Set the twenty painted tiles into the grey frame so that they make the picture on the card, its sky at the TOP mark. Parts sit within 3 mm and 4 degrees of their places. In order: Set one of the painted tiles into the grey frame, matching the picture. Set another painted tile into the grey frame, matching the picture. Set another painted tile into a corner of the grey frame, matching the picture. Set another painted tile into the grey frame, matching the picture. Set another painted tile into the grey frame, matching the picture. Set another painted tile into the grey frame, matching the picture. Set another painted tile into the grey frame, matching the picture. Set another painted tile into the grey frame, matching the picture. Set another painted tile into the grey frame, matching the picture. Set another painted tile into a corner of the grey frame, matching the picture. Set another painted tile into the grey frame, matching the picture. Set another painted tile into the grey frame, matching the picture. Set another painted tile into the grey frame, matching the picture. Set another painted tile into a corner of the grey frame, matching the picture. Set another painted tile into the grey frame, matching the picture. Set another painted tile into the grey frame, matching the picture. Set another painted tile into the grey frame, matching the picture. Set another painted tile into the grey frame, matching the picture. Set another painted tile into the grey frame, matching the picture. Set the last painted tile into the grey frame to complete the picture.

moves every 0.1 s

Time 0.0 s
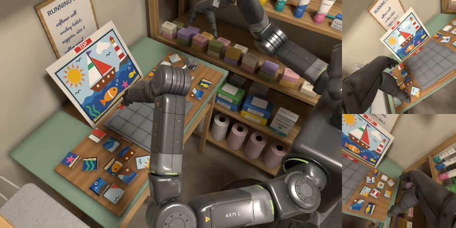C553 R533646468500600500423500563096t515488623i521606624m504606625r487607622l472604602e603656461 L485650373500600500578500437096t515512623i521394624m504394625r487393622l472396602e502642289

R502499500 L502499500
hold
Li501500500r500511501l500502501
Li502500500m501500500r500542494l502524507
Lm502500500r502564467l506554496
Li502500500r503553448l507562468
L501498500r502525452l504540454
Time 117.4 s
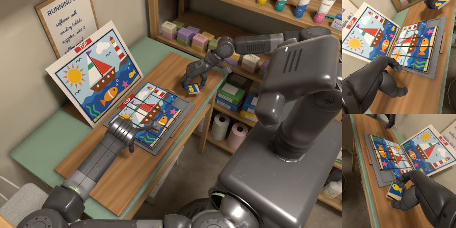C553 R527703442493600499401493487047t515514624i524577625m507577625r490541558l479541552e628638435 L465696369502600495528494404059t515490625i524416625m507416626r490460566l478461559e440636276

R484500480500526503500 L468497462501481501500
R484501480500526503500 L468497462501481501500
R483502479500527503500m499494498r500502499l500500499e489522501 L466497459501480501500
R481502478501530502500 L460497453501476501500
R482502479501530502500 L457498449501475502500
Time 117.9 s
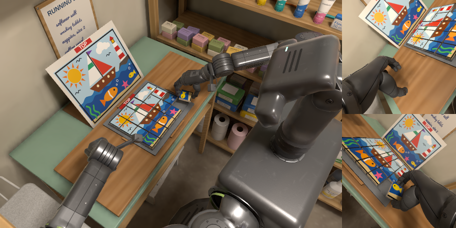C553 R519704432490599503406490531047t515515624i524577625m506577625r490543556l478542551e624645436 L448695350502600498559497419059t515490625i524416625m507416626r490460566l478461559e443635254

R484501484502525503500 L456498449501474502500
R490500490502517502500 L462499454501477502500
R495500495501509501500 L471499466501482501500
L482499478500489501500
L491499489500494501500
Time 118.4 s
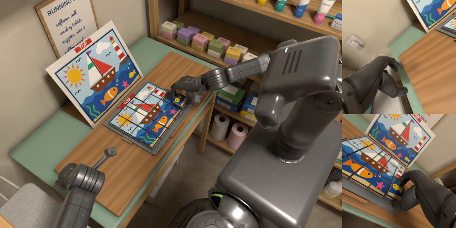C553 R514705428488599508417486554047t515515624i523577625m506577625r490543556l478542551e616654436 L432695331500600500582500443059t515490625i524416625m507416626r490460566l478461559e449634238

L497499496
hold
R500499500
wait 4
R500500501 L501499501
L501499502
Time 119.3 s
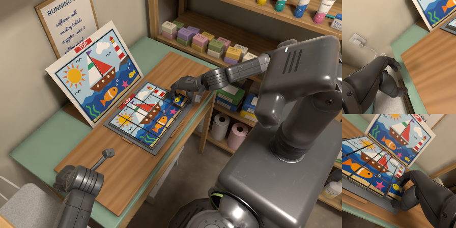C553 R514705428488599507417486554047t515515624i523577625m506577625r490543556l478542551e616654436 L430695330500600500584500445059t515490625i524416625m507416626r490460566l478461559e449634237

hold
hold
hold
R501505500
R501510500500501500500
R501513501
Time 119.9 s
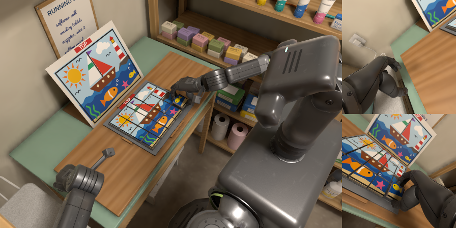C553 R514707428489599507417486554047t515515624i523577625m506577625r490543556l478542551e616655436 L430695330499600500584500445059t515490625i524416625m507416626r490460566l478461559e449635238

R500510501t501509499i500495499m500495499
R501507500t500503500i500498500m500498500
R500503500t500499500i500501500m500501500
R500501500t500499500i500502500m500502500
R500499500t500499500i500502500m500502500
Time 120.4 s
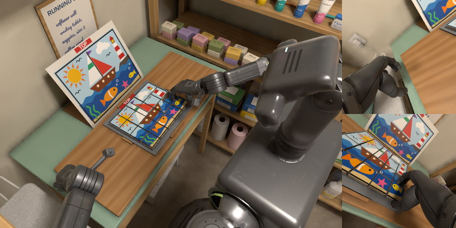C553 R514710428489599507418486555050t515513624i524578625m506578625r490543556l478542551e615656435 L430695330499600500584500445059t515490625i524416625m507416626r490460566l478461559e449635238

R501493500t500498500i500503500m500503500
R500486501t500496500i500504500m500505500r500499501l500499501
R495485504500503500500i500504500r500499502
R488487508499507499500t500498500r500498506l500499504
R472489520498516498500r500499504l501497505
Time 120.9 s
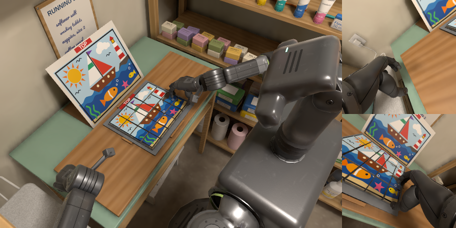C553 R512706430489599508420487558059t515509624i524583625m506583625r490542558l478541552e613656436 L431695330499600500584501445059t515490625i524416625m507416626r490460566l478461559e449635238

R456489532497524497500r500497504l501499506
R444492540496530496500r500499505e423516501
R440496542496532496500l500501503e416510496
R442499541496532497500e417505489 Le499496500
R447503538496531497500r500500502e422501483
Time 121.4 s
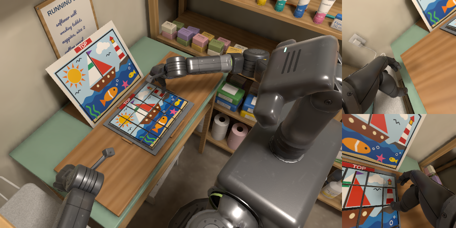C553 R487703448498600503455496589059t515509624i524584625m506584625r490540565l478540559e579662435 L430695330499600500584500445059t515490625i524416625m507416626r490460566l478461559e449634238

R460504530497524498500r500500501
R472504521499517499500l501499501
R486502512500509500500
R495500506501504501500
L502499500
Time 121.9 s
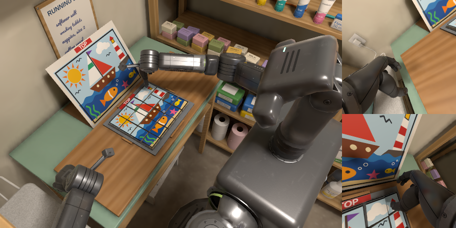C553 R474705457501600500479500598059t515509624i524584625m506584625r490540566l479539560e559661429 L430695330500600500584500445059t515490625i524416625m507416626r490460566l478461559e449634238

hold
R501500500500500500500
hold
hold
R502504500
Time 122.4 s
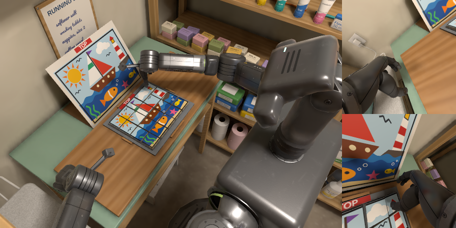C553 R474705457500600500479500598059t515509624i524584625m506584625r490540566l479539560e559661429 L430695330500600500584500445059t515490625i524416625m507416626r490460566l478461559e449634238

R502509500
R503511501
R502508501
R501504500
hold
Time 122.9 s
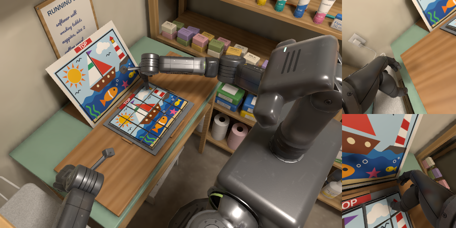C553 R475709457500600500479500598059t515509624i524584625m506584625r490540566l479539560e560663429 L430695330500600500584500445059t515490625i524416625m507416626r490460566l478461559e449634238

R500500498
R499500496
R498499495
R498499495
hold
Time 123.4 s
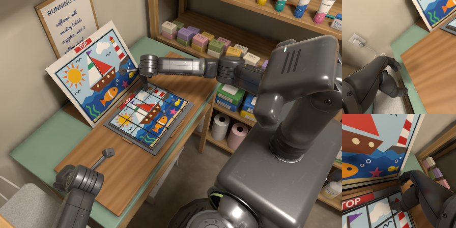C553 R473709456500600500479500598059t515509624i524584625m506584625r490540566l479539560e559663428 L430695330500600500584500445059t515490625i524416625m507416626r490460566l478461559e449634238

R501498499
R502493501
R503489502
R503487503
R502489502
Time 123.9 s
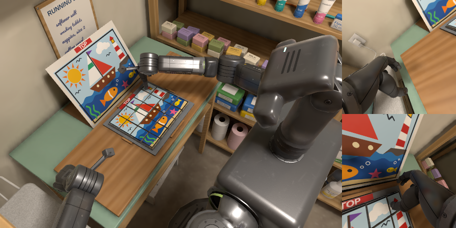C553 R474707456500600500479500598059t515509624i524584625m506584625r490540566l479539560e559662429 L430695330500600500584500445059t515490625i524416625m507416626r490460566l478461559e449634238

hold
R501497501
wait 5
R502499500
hold
hold
hold
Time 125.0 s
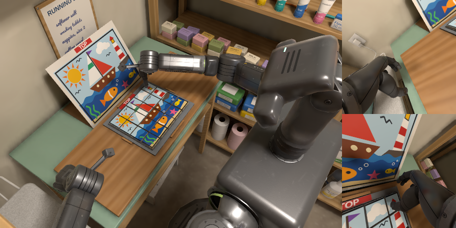C553 R474705456500600500479500598059t515509624i524584625m506584625r490540566l479539560e559662429 L430695330500600500584500445059t515490625i524416625m507416626r490460566l478461559e449634238

R506496502500497500500
R513492505500493500500
R527484512500484500500e538492519
R539478518500476501500e556487524
R550474524500470501500
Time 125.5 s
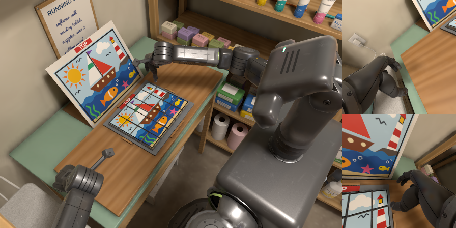C553 R485699461500600501457499590059t515509624i524584625m506584625r490540566l479539560e572659435 L430695330500600500584500445059t515490625i524416625m507416626r490460566l478461559e449634238

R553475524499467500500
R551478523499467500500
R546482521500470500500
R536487517500476501500
R526490512500483501500
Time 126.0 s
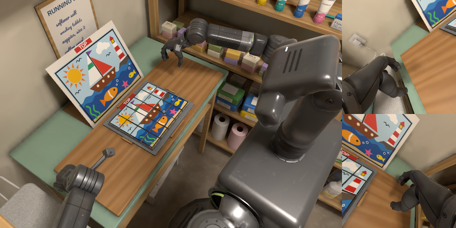C553 R505691471500600501421499562059t515509624i524584625m506584625r490540566l479539560e601651440 L431695330500600500584500445059t515490625i524416625m507416626r490460566l478461559e449634238

R515495506499491500500
hold
R502499500500499500500
hold
hold
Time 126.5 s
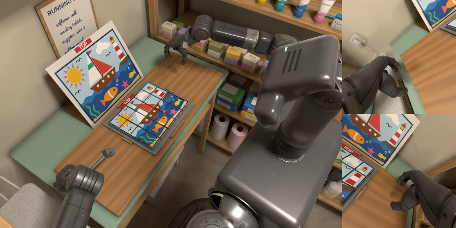C553 R509690473500600500416500555059t515509624i524584625m506584625r490540566l479539560e605649440 L430695330500600500584500445059t515490625i524416625m507416626r490460566l478461559e449634238

hold
R500499500
hold
hold
hold
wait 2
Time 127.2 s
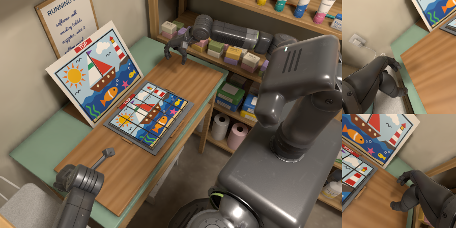C553 R509690473500600500416500555059t515509624i524584625m506584625r490540566l479539560e605649440 L430695330500600500584500445059t515490625i524416625m507416626r490460566l478461559e449634238

hold
hold
hold
hold
hold
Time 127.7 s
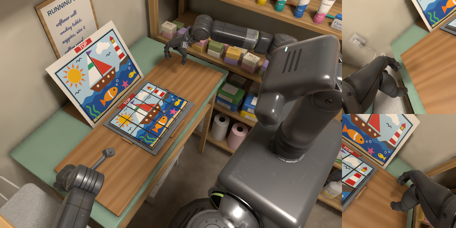C553 R509690473500600500416500555059t515509624i524584625m506584625r490540566l479539560e605649440 L430695330500600500584500445059t515490625i524416625m507416626r490460566l478461559e449634238

done
